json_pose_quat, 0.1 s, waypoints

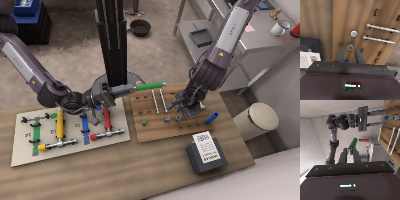R 437 13 1011, -1 98 21, -1 21 -98, 17. L 520 215 879, 0 0 -100, -100 -6 0, 33. Base. Camera 754 -50 1522, -44 21 -87, 23 97 11
{"right": {"position": [0.437, 0.013, 1.011], "rotation": [0.778, -0.628, -0.001, 0.004], "gripper": 0.017}, "left": {"position": [0.520, 0.215, 0.879], "rotation": [0.001, -0.730, 0.684, -0.001], "gripper": 0.033}, "base": [0.000, 0.000, 0.000]}

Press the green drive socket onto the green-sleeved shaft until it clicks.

{"right": {"rotation": [0.779, -0.628, 0.001, 0.001], "gripper": 0.000}, "left": {"position": [0.520, 0.215, 0.878], "rotation": [0.000, -0.756, 0.655, -0.001]}}
